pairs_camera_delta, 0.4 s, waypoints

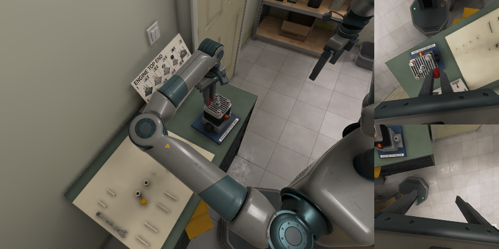R 567 -233 870, 7 52 85, 78 -56 27, 128. L 95 -107 913, 6 52 85, -77 57 -29, 18. Base. Camera 988, -6 -51 -86

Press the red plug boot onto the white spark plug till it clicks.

R: position x=+0 y=+0 z=+0 rotation rx=-0.1 ry=+0.0 rz=+0.0 | L: position x=+45 y=-43 z=+5 rotation rx=+0.4 ry=+0.1 rz=-0.1 grip=-18 | base forward=+0 left=+0 turn_left=+0.0
